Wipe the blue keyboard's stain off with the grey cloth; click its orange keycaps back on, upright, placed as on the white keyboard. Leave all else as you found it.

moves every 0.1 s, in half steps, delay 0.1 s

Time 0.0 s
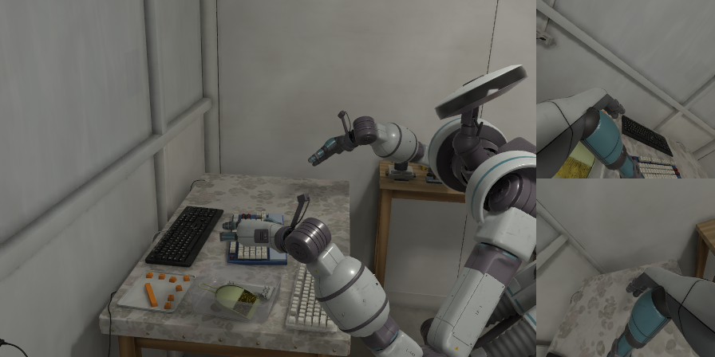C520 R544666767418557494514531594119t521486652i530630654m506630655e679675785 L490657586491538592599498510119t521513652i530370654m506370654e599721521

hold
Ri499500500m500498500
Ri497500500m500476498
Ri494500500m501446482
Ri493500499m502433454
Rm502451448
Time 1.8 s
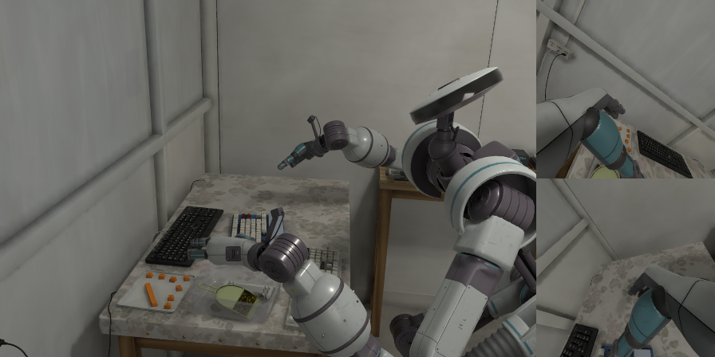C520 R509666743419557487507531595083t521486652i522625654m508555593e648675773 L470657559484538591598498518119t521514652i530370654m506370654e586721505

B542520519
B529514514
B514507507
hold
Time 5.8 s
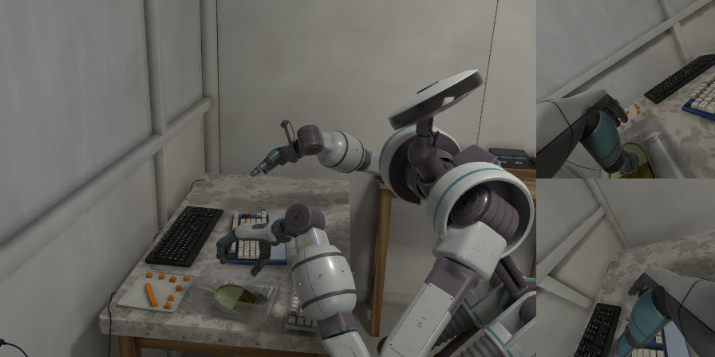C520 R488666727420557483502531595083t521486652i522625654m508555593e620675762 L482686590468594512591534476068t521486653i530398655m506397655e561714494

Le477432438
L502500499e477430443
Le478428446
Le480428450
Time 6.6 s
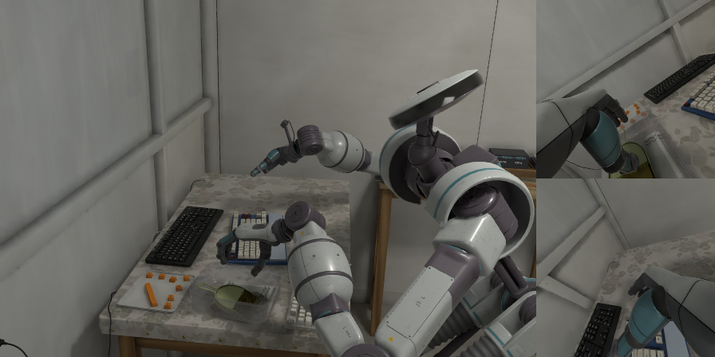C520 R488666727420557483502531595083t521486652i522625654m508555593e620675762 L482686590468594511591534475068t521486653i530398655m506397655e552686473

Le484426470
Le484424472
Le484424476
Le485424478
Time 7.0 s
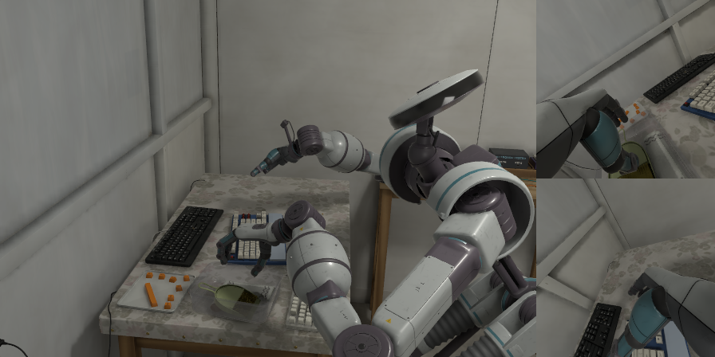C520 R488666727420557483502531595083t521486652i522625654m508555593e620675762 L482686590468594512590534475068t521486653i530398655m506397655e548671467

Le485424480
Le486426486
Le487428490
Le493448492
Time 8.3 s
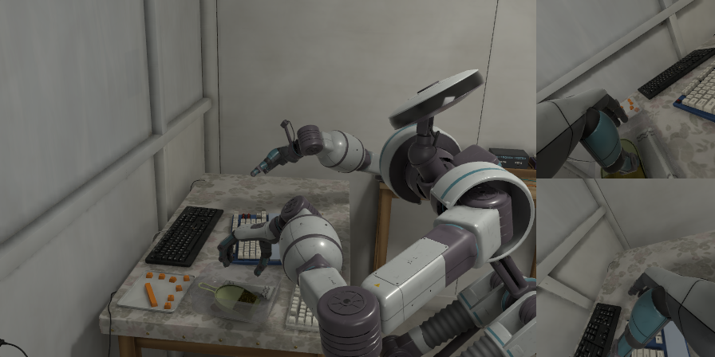C520 R488666727420557483502531595083t521486652i522625654m508555593e620675762 L483690595478597509594523475068t521486653i530398655m506397655e538650469

L503578524489498472500e471522544
L501566508494498479500e485522528
L500544504497498486500e493516514
L498524501
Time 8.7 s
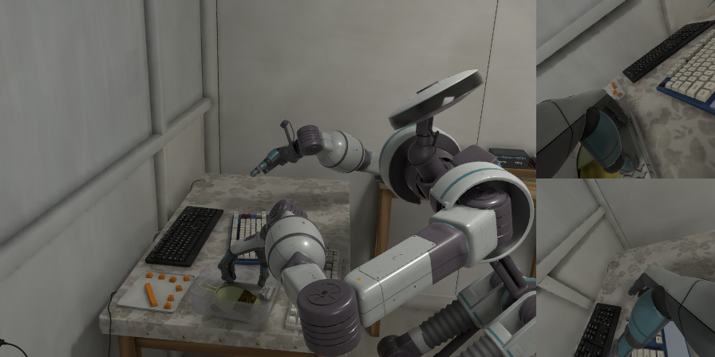C520 R488666727420557483502531595083t521486652i522625654m508555593e620675762 L485705600498600501597503476068t521486653i530398655m506397655e531653479

hold
L502506499i500499500
hold
hold
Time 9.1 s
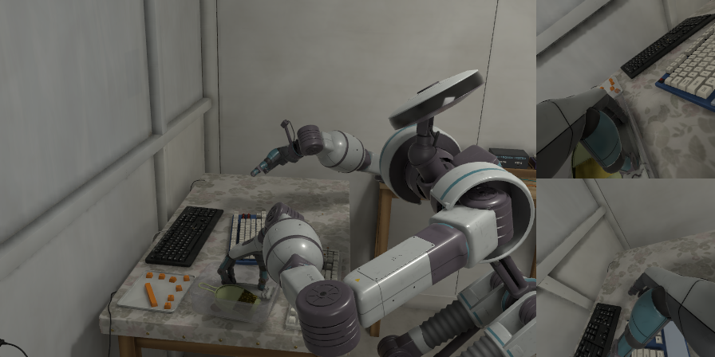C520 R488666727420557483502531595083t521486652i522625654m508555593e620675762 L485707600500600500597500477068t521486653i530398655m506398654e531654480

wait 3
Lt500501500
Li501499499
L500508500
hold
Lm499499501
Lt501501500i500499501
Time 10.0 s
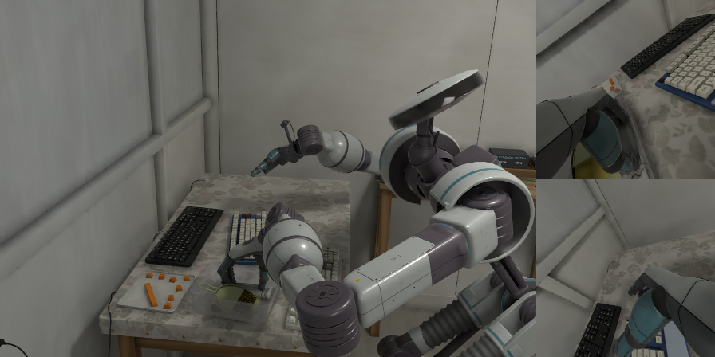C520 R488666727420557483502531595083t521486652i522625654m508555593e620675762 L485708600500600500597500477068t521486653i530398654m506398655e531654480

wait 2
Lt500497500i500503500m500503500
L500506500t500495500i500505500m500505500
Lm500505500
Lt500495500i500505500m500505500
Lt500496500i500505500m500505500
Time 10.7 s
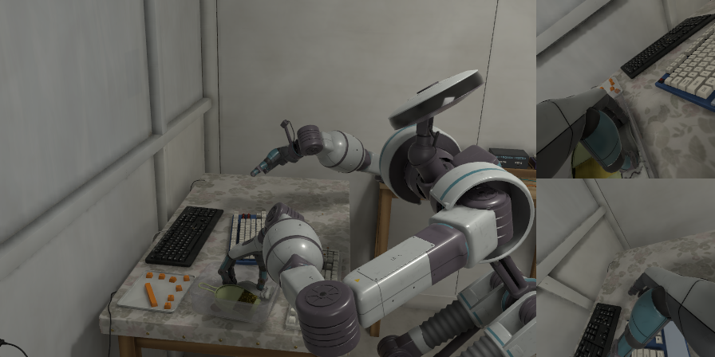C520 R488666727420557483502531595083t521486652i522625654m508555593e620675762 L485707600500600500597500477061t521483653i530402655m506402654e531654480

Lt500496500i500505500m500505500
Lt500496500i500505500m500505500
Lt500496500i500505500m500505500
Lt500496500i500505500m500505500
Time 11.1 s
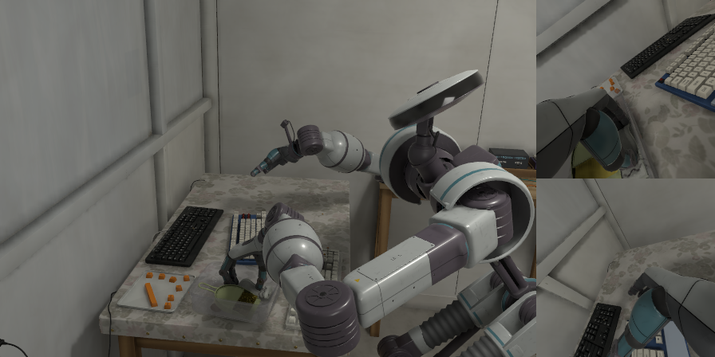C520 R488666727420557483502531595083t521486652i522625654m508555593e620675762 L485707600500600500597500477052t521480653i529407655m506408654e531654480

Lt500496500i500505500m500505500
Lt500496500i500505500m500504500
L502508499t500495500i500505500m500504500
Lt500495500i500505500m500504500
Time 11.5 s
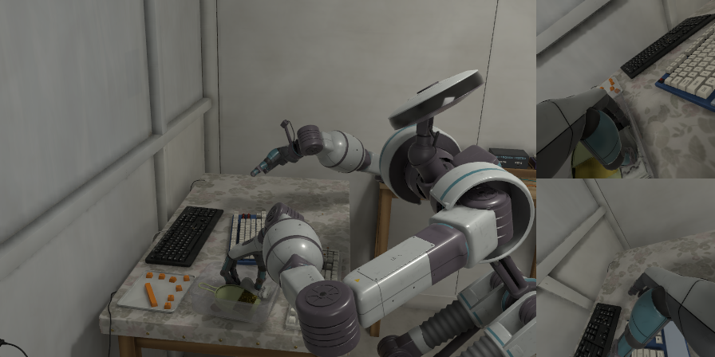C520 R488666727420557483502531595083t521486652i522625654m508555593e620675762 L485707600500600500597500477043t521476653i529413655m506413654e531654480

L502506499t500495500i500505500m500504500
Lt500495500i500505500m500504501
Lt500495500i500505500m500504501
Lt500495500i500505500m500504500
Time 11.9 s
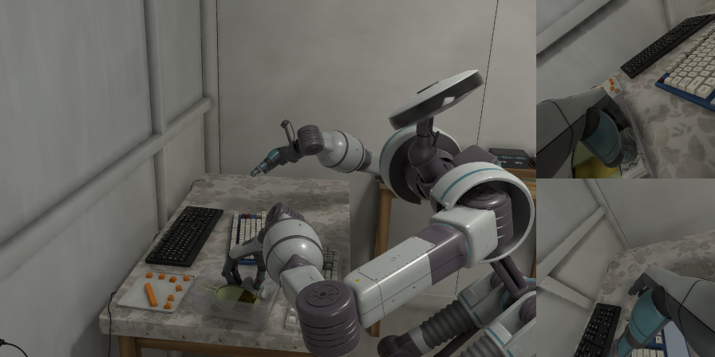C520 R488666727420557483502531595083t521486652i522625654m508555593e620675762 L485707600500600500597500477032t521471653i529419655m506418654e531654480

Lt500495500i500505500m500505500
Lt500494500i500505500m500505500
Lt500494500i501505500m500504500
Lt500494500i501505500m500505500
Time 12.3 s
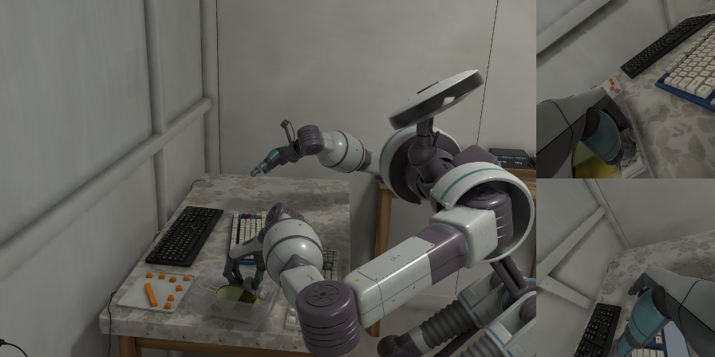C520 R488666727420557483502531595083t521486652i522625654m508555593e620675762 L485707600500600500597500477022t521466654i529424655m506424654e531654480

Lt500494500i500506500m500505500
Lt500493499i500506499
Lt500497499i500507499m500505500
Li500507499m500505500
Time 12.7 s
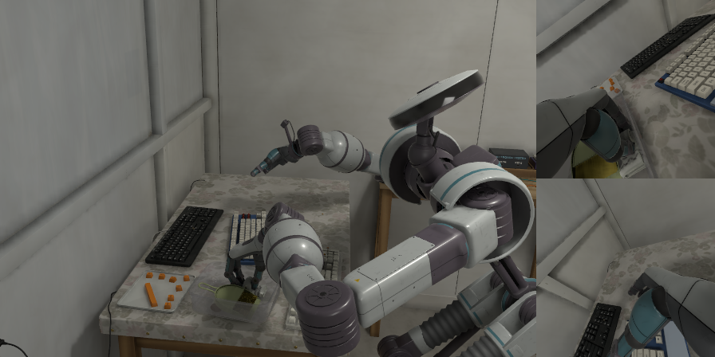C520 R488666727420557483502531595083t521486652i522625654m508555593e620675762 L485707600500600500597500477015t521463654i530429655m506428655e531654480

L500506500i500501500m500505500
Lm500506500
Lm500506499
Lt501492498i500506498m500502498
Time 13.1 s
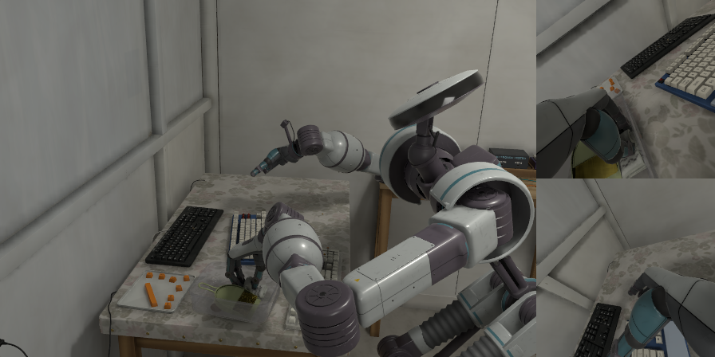C520 R488666727420557483502531595083t521486652i522625654m508555593e620675762 L485707600500600500597500477013t521465654i530430655m506432655e531654480

Lt502481495i499513496m500505497
Lt503471491i499519493m501508495
Lt503469490i499520492m501510496
hold
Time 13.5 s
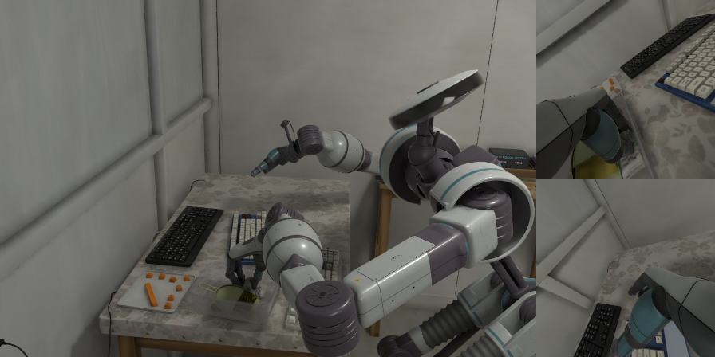C520 R488666727420557483502531595083t521486652i522625654m508555593e620675762 L485707600500600500597500477009t521462653i529433655m506433654e531654480

Lm500510496
Lt504470490i500520492m500510495
hold
Lm501511495
Lt503469489i497520491
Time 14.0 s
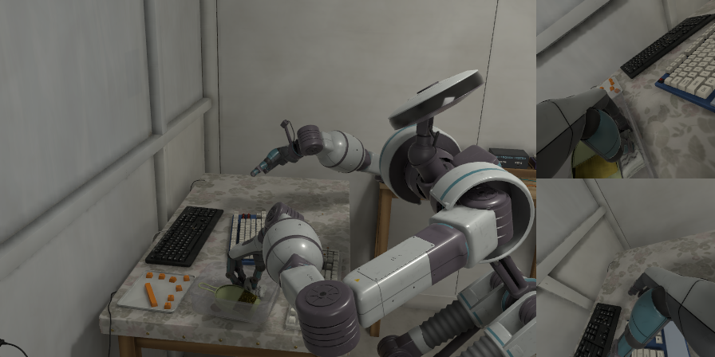C520 R488666727420557483502531595083t521486652i522625654m508555593e620675762 L485707600500600500597500477007t522461653i532434655m505434654e531654480

hold
Li499521491
hold
L500496500
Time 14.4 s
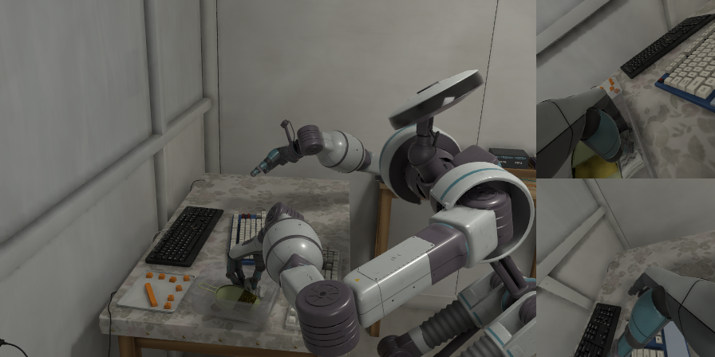C520 R488666727420557483502531595083t521486652i522625654m508555593e620675762 L485707600500600500597500477007t521461653i530434655m506434655e531654480

L500480500
L500454500i494519492m501510495
L500420500e490450497
L501390502
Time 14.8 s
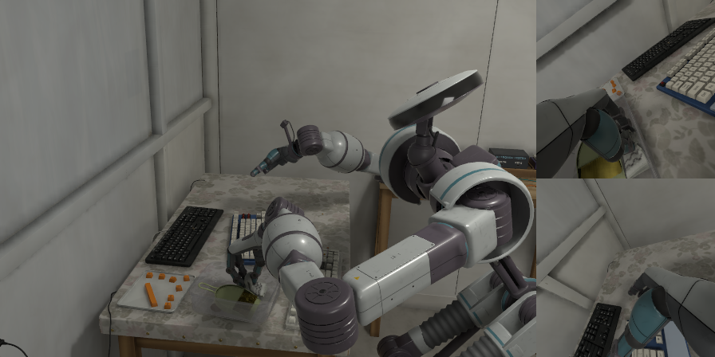C520 R488666727420557483502531595083t521486652i522625654m508555593e620675762 L485702600500600501597500477006t523461654i532434655m506435654e530653480

L505376511t503468489i498521491
L512384525502504504500e480440519
L523416547508516520500e488466513
L533452566517530536500m501511495e500504500
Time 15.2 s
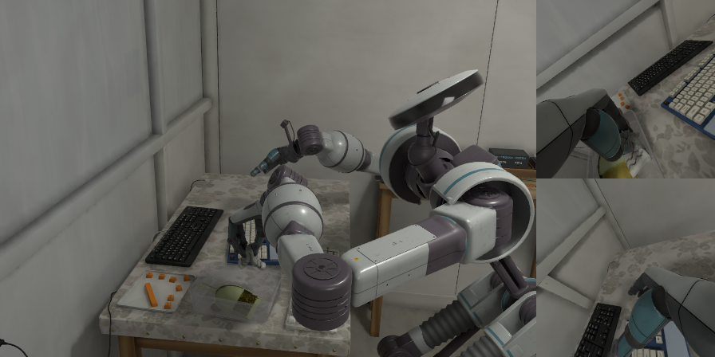C520 R488666727420557483502531595083t521486652i522625654m508555593e620675762 L486678604498600502597503475006t522461654i530434655m506435654e527640481

L543486584521536546500e500544506
L547498595523536545500i499523491e495558519
L551504611516532530500t502468488i499523490e476548553
L551506620508526514500i499524490e460528581
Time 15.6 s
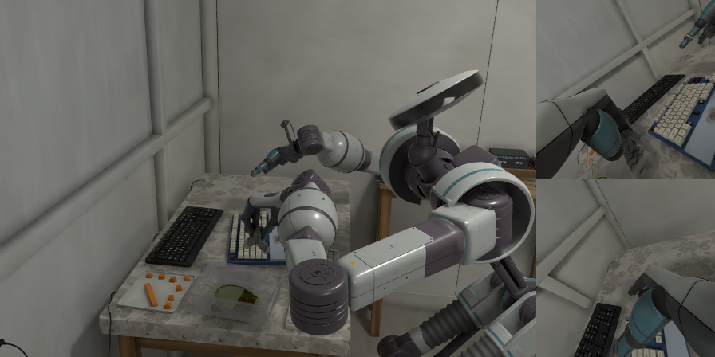C520 R488666727420557483502531595083t521486652i522625654m508555593e620675762 L493674621471594518583534456006t523460654i530433656m507435655e526644484

L548516623502522506500m500512494e453518603
L545534616501520502500e461528600
L540562603500520500500e474546586
L534580590500518500500e486558572
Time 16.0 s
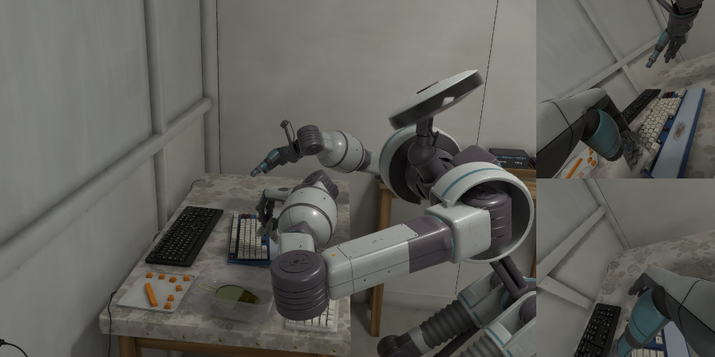C520 R488666727420557483502531595083t521486652i522625654m508555593e620675762 L503679645471593523575537445005t522460654i526432656m505436655e518649502

L529590577501518502500e496560560
L527588567501516502500e500560548
L520570550501512502500e503548533
L514548533500508500500e503532523
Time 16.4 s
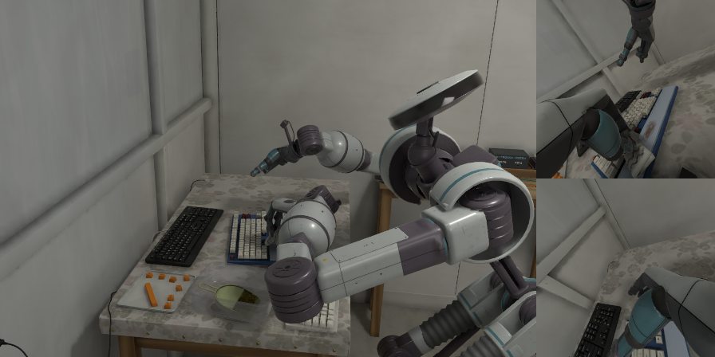C520 R488666727420557483502531595083t521486652i522625654m508555593e620675762 L508696661473593526567537436005t523460654i526432656m505437655e516660515

L506524515e503516507
hold
hold
hold
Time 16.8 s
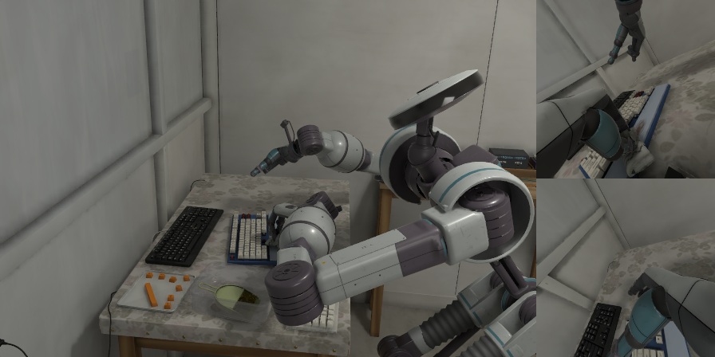C520 R488666727420557483502531595083t521486652i522625654m508555593e620675762 L510700664474593526566537434005t523460654i526432656m505437655e516664519

hold
L502502506
L504504516
L505506517
L503508512
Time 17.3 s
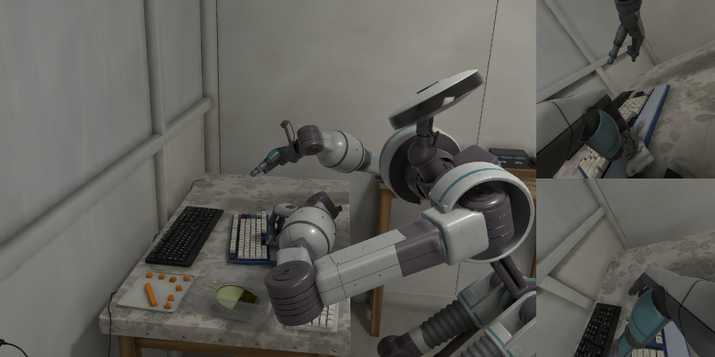C520 R488666727420557483502531595083t521486652i522625654m508555593e620675762 L510700665474593526566537434005t523460654i526432656m505437655e516665520

L502508504
hold
L499506509
L497506525
